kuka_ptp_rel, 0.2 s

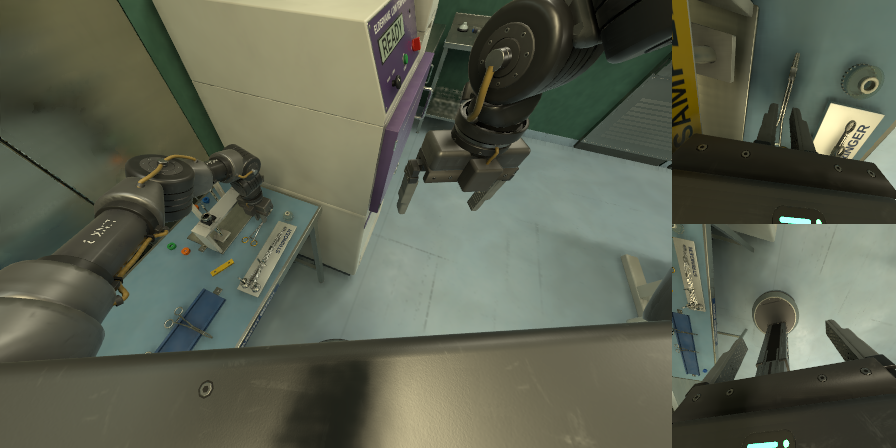R joints 128 32 -89 141 -76 36 -156, 339 -184 1337, 0 0 -100, 0 -100 0, 110. L joints 74 11 -115 40 -60 6 100, 634 257 913, 3 6 -100, -41 -91 -7, 18. Torso joints 939. Camera 120 -3 1622, 55 -3 -83, -6 -100 0

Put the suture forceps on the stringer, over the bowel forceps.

R: PTP_REL {A1 0.14, A2 -0.30, A3 0.20, A4 0.17, A5 0.19, A6 0.12, A7 0.59}
L: PTP_REL {A1 -1.87, A2 -1.93, A3 -1.19, A4 -5.10, A5 1.37, A6 1.98, A7 -1.81}
